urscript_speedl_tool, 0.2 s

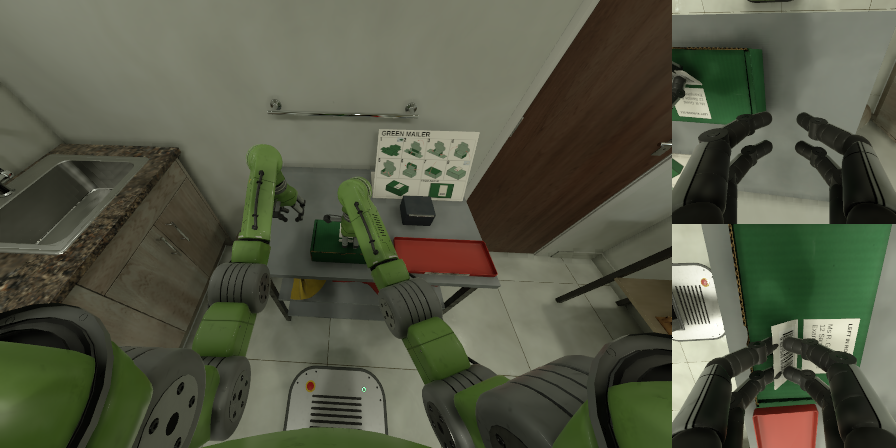R 51 676 447, 0 100 6, 6 -5 100, 3, tips 19 -12 145, 18 7 143, -18 6 143, -18 -11 145. L -153 597 502, 11 99 13, -99 10 7, 26, tips 18 21 146, 18 -21 147, -18 -21 147, -18 21 147. Base. Camera 1572, 0 79 61, 100 0 0

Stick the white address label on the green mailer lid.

speedl(in_tool([0.000, -0.005, -0.002, 0.00, 0.00, 0.00]), a=5) # right
rq_move(244) # right
set_thumb([0.000, -0.010, 0.003]) # right
set_index([0.000, 0.015, 0.005]) # right
set_middle([0.000, 0.015, 0.005]) # right
set_ring([0.000, -0.012, 0.002]) # right
speedl(in_tool([0.002, 0.001, -0.001, 0.00, 0.00, 0.00]), a=5) # left
rq_move(204) # left
set_thumb([0.000, 0.000, 0.000]) # left
set_index([0.000, 0.000, 0.000]) # left
set_middle([0.000, 0.000, 0.000]) # left
set_ring([0.000, 0.000, 0.000]) # left
set_base([0.000, 0.000, 0.00])
